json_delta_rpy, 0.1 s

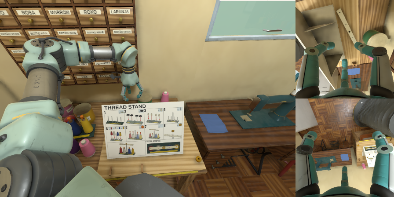R 336 -337 1405, 0 0 -100, 0 100 0, 142, tips 0 -82 147, 71 41 147, -71 41 147. L 486 429 1103, 0 0 -100, 52 85 0, 58, tips 0 37 147, 32 -19 147, -32 -18 146. Base. Camera 95 50 1536, 63 43 -65, 57 -82 0

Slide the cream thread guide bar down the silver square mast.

{"right": {"position": {"x": 0.1, "y": -0.3, "z": -0.1}}, "left": {"position": {"x": -0.6, "y": -0.3, "z": -13.2}, "grip": 0.40}}
